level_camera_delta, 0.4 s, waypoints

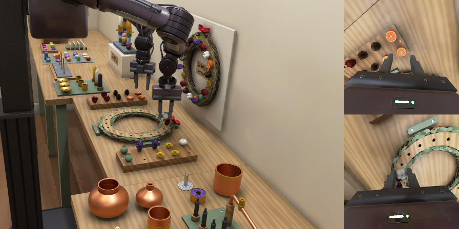R 14 582 1328, 0 100 0, -99 0 -12, 29. L -102 576 1635, 0 100 0, 97 0 -24, 45. Base. Camera 664, 3 40 92, 100 -7 0

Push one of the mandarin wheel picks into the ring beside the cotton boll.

R500500499501499500471 L500501500500500500500 B500500500
